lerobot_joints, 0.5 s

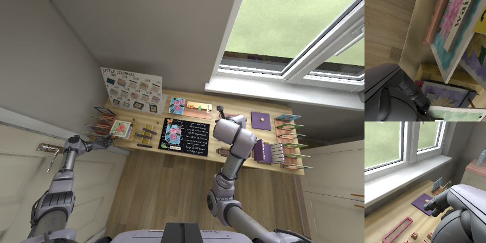R joints 4 -11 138 138 102 -118, 455 -232 1152, 42 8 -90, 18 -98 0, 96, tips 15 -12 123, 26 105 124, 5 106 125, -16 106 122, -40 102 103. L joints 4 42 57 94 -64 96, 438 493 899, 71 -69 -15, 18 -3 98, 0, tips 14 -41 124, 21 -52 126, 5 -53 124, -12 -42 56, -28 -39 51. Torso joints 715. Base. Camera 216 0 1722, 37 0 -93, 1 -100 0
{"right_j1.pos": 3.5, "right_j2.pos": -10.6, "right_j3.pos": 137.5, "right_j4.pos": 137.8, "right_j5.pos": 101.6, "right_j6.pos": -118.0, "right_grip.pos": 100, "right_thumb_x.pos": 15.0, "right_thumb_y.pos": -12.0, "right_thumb_z.pos": 123.1, "right_index_x.pos": 25.9, "right_index_y.pos": 105.4, "right_index_z.pos": 124.4, "right_middle_x.pos": 5.0, "right_middle_y.pos": 106.3, "right_middle_z.pos": 125.3, "right_ring_x.pos": -16.1, "right_ring_y.pos": 106.2, "right_ring_z.pos": 121.7, "right_little_x.pos": -39.7, "right_little_y.pos": 102.0, "right_little_z.pos": 103.2, "left_j1.pos": 4.0, "left_j2.pos": 41.9, "left_j3.pos": 57.1, "left_j4.pos": 93.6, "left_j5.pos": -63.5, "left_j6.pos": 96.1, "left_grip.pos": 0, "left_thumb_x.pos": 14.5, "left_thumb_y.pos": -40.7, "left_thumb_z.pos": 123.8, "left_index_x.pos": 20.8, "left_index_y.pos": -52.2, "left_index_z.pos": 125.8, "left_middle_x.pos": 5.0, "left_middle_y.pos": -53.2, "left_middle_z.pos": 124.5, "left_ring_x.pos": -11.7, "left_ring_y.pos": -41.8, "left_ring_z.pos": 56.1, "left_little_x.pos": -27.6, "left_little_y.pos": -39.4, "left_little_z.pos": 51.3, "t1.pos": 714.8, "forward.pos": 0.0, "left.pos": 0.0, "turn_left.pos": 0.0}

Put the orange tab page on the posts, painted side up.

{"right_j1.pos": 3.5, "right_j2.pos": -10.6, "right_j3.pos": 137.5, "right_j4.pos": 137.9, "right_j5.pos": 101.6, "right_j6.pos": -118.0, "right_grip.pos": 100, "right_thumb_x.pos": 15.0, "right_thumb_y.pos": -12.0, "right_thumb_z.pos": 123.1, "right_index_x.pos": 25.9, "right_index_y.pos": 105.4, "right_index_z.pos": 124.4, "right_middle_x.pos": 5.0, "right_middle_y.pos": 106.3, "right_middle_z.pos": 125.3, "right_ring_x.pos": -16.1, "right_ring_y.pos": 106.2, "right_ring_z.pos": 121.8, "right_little_x.pos": -39.7, "right_little_y.pos": 102.0, "right_little_z.pos": 103.2, "left_j1.pos": 5.4, "left_j2.pos": 41.0, "left_j3.pos": 55.1, "left_j4.pos": 91.7, "left_j5.pos": -64.6, "left_j6.pos": 96.4, "left_grip.pos": 0, "left_thumb_x.pos": 17.5, "left_thumb_y.pos": -59.7, "left_thumb_z.pos": 115.8, "left_index_x.pos": 19.8, "left_index_y.pos": -38.2, "left_index_z.pos": 119.8, "left_middle_x.pos": 5.0, "left_middle_y.pos": -45.6, "left_middle_z.pos": 120.4, "left_ring_x.pos": -11.7, "left_ring_y.pos": -42.8, "left_ring_z.pos": 56.1, "left_little_x.pos": -27.6, "left_little_y.pos": -40.4, "left_little_z.pos": 50.3, "t1.pos": 714.8, "forward.pos": 0.0, "left.pos": 0.1, "turn_left.pos": 0.0}
